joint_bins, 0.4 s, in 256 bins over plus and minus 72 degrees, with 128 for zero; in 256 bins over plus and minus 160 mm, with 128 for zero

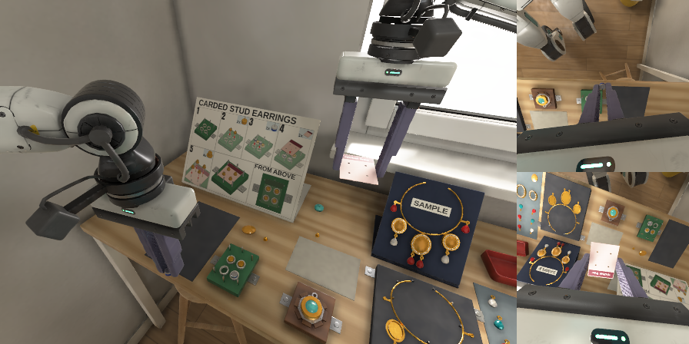R joints 117 42 -90 93 -68 106 -103, 450 -213 298, 0 0 -100, 40 92 0, 57. L joints 112 35 -102 115 -73 84 -125, 381 114 167, -1 0 -100, 39 92 0, 13. Torso joints 282. Base. Camera 158 -9 516, 80 -9 -60, -11 -99 0

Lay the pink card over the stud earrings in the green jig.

128 128 128 128 128 128 128 111 128 128 128 128 128 128 128 21 128 185 124 114
